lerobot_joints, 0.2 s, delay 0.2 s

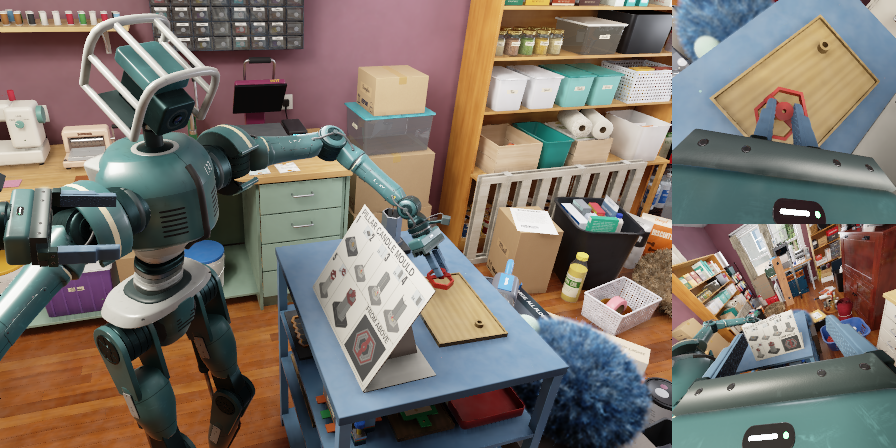R joints 23 65 48 115 -55 87 3, 312 -344 555, 60 78 -17, 76 -62 -17, 110. L joints 87 67 -119 70 -65 23 -20, 579 504 82, 62 -10 -78, -16 -99 0, 23. Torso joints 489. Base. Camera 895 -742 927, -41 77 -49, 87 49 4
{"right_j1.pos": 23.1, "right_j2.pos": 64.7, "right_j3.pos": 48.5, "right_j4.pos": 115.2, "right_j5.pos": -55.2, "right_j6.pos": 86.8, "right_j7.pos": 2.5, "right_grip.pos": 100, "left_j1.pos": 87.4, "left_j2.pos": 67.1, "left_j3.pos": -118.7, "left_j4.pos": 70.1, "left_j5.pos": -65.5, "left_j6.pos": 22.6, "left_j7.pos": -19.6, "left_grip.pos": 21, "t1.pos": 489.1, "forward.pos": 0.0, "left.pos": 0.0, "turn_left.pos": 0.0}

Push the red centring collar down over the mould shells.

{"right_j1.pos": 23.1, "right_j2.pos": 64.7, "right_j3.pos": 48.5, "right_j4.pos": 115.2, "right_j5.pos": -55.2, "right_j6.pos": 86.8, "right_j7.pos": 2.5, "right_grip.pos": 100, "left_j1.pos": 96.4, "left_j2.pos": 81.6, "left_j3.pos": -117.5, "left_j4.pos": 80.2, "left_j5.pos": -71.5, "left_j6.pos": 31.8, "left_j7.pos": -20.7, "left_grip.pos": 0, "t1.pos": 489.2, "forward.pos": 0.0, "left.pos": 0.0, "turn_left.pos": 0.0}
